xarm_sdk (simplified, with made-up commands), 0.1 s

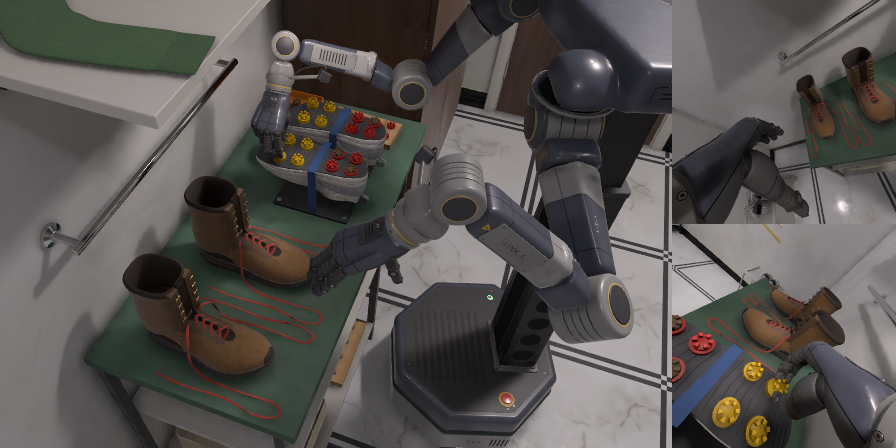R 586 -91 176, 0 0 -100, 27 96 0, 15, tips 15 31 124, 24 59 125, 7 62 124, -10 43 56, -22 42 51. L 402 441 411, 0 0 -100, -100 0 0, 96, tips 15 12 123, 21 -106 124, 4 -106 125, -13 -107 122, -28 -104 102. Base. Camera 427 972 1144, 1 -65 -76, -100 -3 1
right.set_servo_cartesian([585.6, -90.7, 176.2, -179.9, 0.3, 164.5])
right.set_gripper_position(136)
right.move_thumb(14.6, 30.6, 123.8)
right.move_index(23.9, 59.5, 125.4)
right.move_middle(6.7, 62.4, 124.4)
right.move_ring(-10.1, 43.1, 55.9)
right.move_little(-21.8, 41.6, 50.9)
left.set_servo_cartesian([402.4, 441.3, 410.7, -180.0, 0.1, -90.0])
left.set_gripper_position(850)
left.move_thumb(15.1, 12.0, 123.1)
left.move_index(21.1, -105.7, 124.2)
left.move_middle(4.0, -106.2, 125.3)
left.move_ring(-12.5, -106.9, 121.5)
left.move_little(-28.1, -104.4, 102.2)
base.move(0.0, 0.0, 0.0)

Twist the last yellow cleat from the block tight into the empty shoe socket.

right.set_servo_cartesian([587.2, -91.8, 173.1, -179.9, 0.2, 163.3])
right.set_gripper_position(6)
right.move_thumb(15.9, 47.2, 118.8)
right.move_index(22.6, 53.2, 123.5)
right.move_middle(6.0, 53.3, 121.2)
right.move_ring(-10.2, 43.3, 55.8)
right.move_little(-21.1, 40.8, 51.7)
left.set_servo_cartesian([403.2, 441.4, 410.4, -179.9, 0.1, -90.0])
base.move(0.1, 0.1, 0.0)
